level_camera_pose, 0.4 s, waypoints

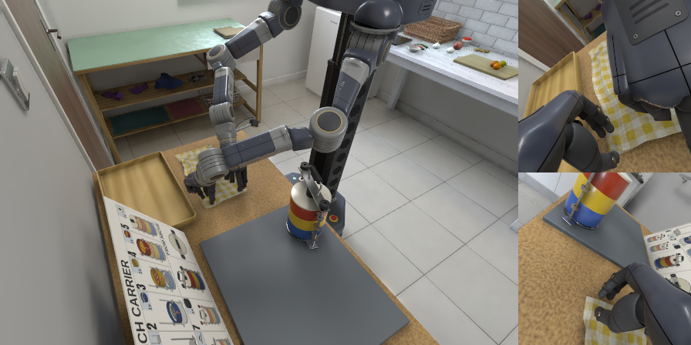R -53 670 656, 3 100 -8, 34 -8 -94, 17, tips 15 39 124, 21 68 126, 4 74 125, -10 41 61, -22 40 55. L -159 673 595, 5 100 -5, 64 -7 -76, 25, tips 13 -15 124, 21 -54 125, 4 -55 125, -10 -41 61, -21 -40 55. Base. Camera 707, 1 69 72, 100 -2 0
R487668414503600492534492406017t500500500i500500500m500500500r500500500l500500500 L460668399505600495564493424025t500500500i500500500m500500500r500500500l500500500 B500500500

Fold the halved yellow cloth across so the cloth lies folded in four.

R487668414503600492534492406024t499500500i500508500m500507500r500500501 Lm499499500
